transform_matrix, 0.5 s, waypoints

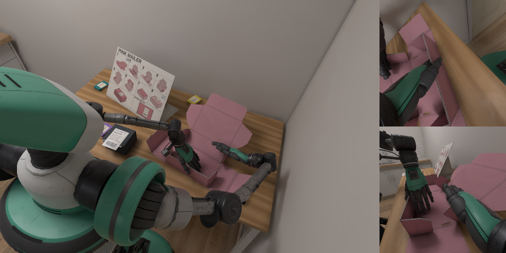R 436 -348 62, -41 57 -72, 68 71 18, 30, tips 55 104 74, 27 143 97, 5 153 102, -17 145 97, -40 124 85. L 382 -161 30, 1 37 -93, 1 93 37, 29, tips 53 -104 74, 26 -143 96, 4 -153 102, -17 -145 97, -40 -123 85. Base. Camera -160 -376 937, 64 20 -74, 37 -93 6
right matrix: -0.612 0.677 -0.408 0.436 0.413 0.714 0.565 -0.348 0.674 0.178 -0.717 0.062; gripper: 0.030; thumb: 0.055 0.104 0.074; index: 0.027 0.143 0.097; middle: 0.005 0.153 0.102; ring: -0.017 0.145 0.097; little: -0.040 0.124 0.085
left matrix: -1.000 0.007 0.013 0.382 0.012 0.930 0.368 -0.161 -0.010 0.368 -0.930 0.030; gripper: 0.029; thumb: 0.053 -0.104 0.074; index: 0.026 -0.143 0.096; middle: 0.004 -0.153 0.102; ring: -0.017 -0.145 0.097; little: -0.040 -0.123 0.085
base: 0.000 0.000 0.000

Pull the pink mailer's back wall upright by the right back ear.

right matrix: -0.847 0.471 -0.246 0.402 0.288 0.797 0.530 -0.350 0.446 0.378 -0.811 0.030; little: -0.040 0.122 0.085
left matrix: -1.000 -0.007 -0.004 0.384 -0.008 0.899 0.438 -0.157 0.001 0.438 -0.899 0.020; gripper: 0.026; thumb: 0.053 -0.104 0.075; middle: -0.001 -0.149 0.107; ring: -0.017 -0.145 0.098
